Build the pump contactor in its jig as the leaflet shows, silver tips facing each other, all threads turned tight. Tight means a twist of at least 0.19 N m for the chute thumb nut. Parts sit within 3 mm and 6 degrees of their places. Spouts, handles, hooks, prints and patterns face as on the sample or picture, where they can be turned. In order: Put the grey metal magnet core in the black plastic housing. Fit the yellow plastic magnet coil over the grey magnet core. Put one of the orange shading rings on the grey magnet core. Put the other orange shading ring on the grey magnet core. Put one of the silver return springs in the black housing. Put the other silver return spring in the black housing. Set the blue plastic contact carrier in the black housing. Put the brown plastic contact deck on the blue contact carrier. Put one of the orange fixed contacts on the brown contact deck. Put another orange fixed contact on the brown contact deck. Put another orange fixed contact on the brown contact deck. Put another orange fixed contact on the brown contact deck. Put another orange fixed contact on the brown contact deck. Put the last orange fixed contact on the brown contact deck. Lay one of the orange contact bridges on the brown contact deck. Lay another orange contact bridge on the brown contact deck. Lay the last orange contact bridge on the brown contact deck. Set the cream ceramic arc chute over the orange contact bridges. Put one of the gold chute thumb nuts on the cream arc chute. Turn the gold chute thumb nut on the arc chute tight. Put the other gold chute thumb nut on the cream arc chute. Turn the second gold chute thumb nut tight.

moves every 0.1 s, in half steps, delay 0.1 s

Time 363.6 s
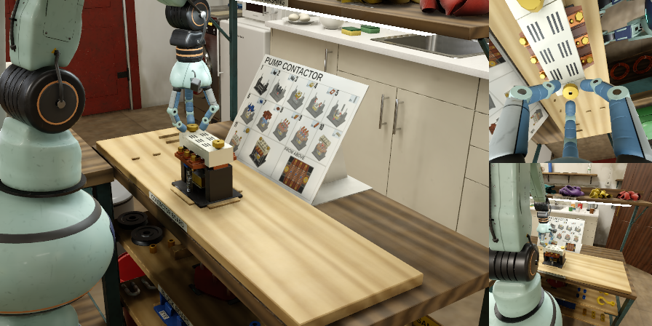C522 R468606568500600500402500520036t500474646i523513646m477513646e428482522

R500500500500394500500
R500500500498414499500
R500500500498438499500
R500500500500466500500
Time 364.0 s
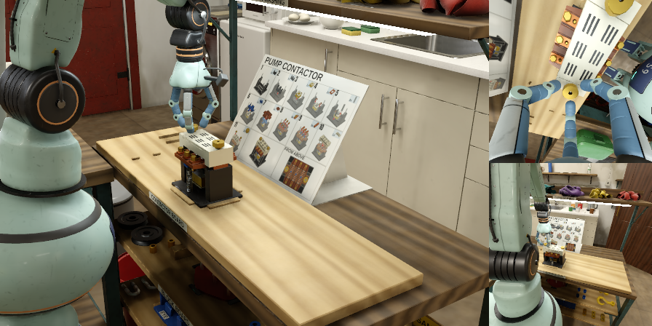C522 R468606568500600499412500452036t500474646i523513646m477513646e428482522

hold
hold
hold
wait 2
R500504500
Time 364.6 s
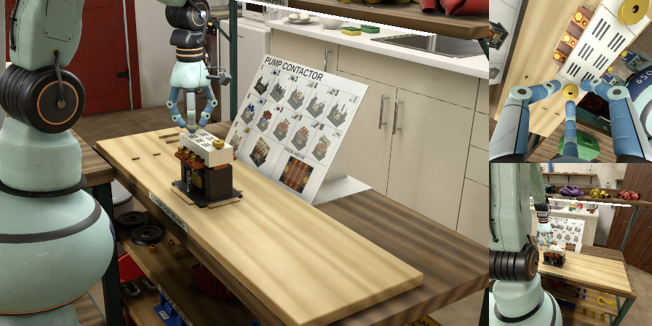C522 R468606568500600500417500444036t500474646i523513646m477513646e428482522

hold
hold
hold
Rt500511500i490494500m510494500
hold
